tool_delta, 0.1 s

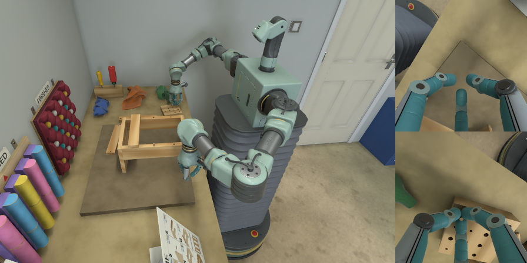R -101 854 1367, 0 100 0, 16 0 -99, 3, tips 0 -9 146, 8 4 147, -9 5 147. L 6 736 627, 0 100 0, -21 0 -98, 18, tips 0 17 147, 14 -9 147, -15 -8 147. Base. Camera 900, 4 63 78, 100 -6 0

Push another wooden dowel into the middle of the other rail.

R500500495500500500497t500510494i487492491m514492491 L500500500500500500501t500500500i500500500m500500500 B500500500
